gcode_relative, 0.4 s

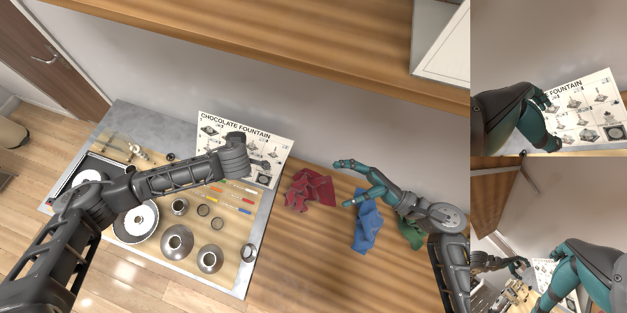R 357 -309 425, -1 94 -34, 100 1 1, 96, tips 15 -12 123, 21 106 124, 4 106 125, -13 107 122. L 490 -15 341, 0 0 -100, -100 1 0, 65, tips 15 -7 124, 24 -87 126, 6 -87 125, -10 -40 66. Base. Head 0 68. Camera 217 0 985, 37 0 -93, 0 -100 0

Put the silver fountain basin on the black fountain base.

T2 G91 G1 X-29.4 Y77.5 Z-49.7 A0.0 B-0.2 C-0.9 S54.9
T2 M100 (thumb) 0.1 -11.0 0.0
T2 M100 (index) -0.1 4.6 -0.1
T2 M100 (middle) -0.1 6.8 0.0
T2 M100 (ring) 0.0 0.0 -1.1
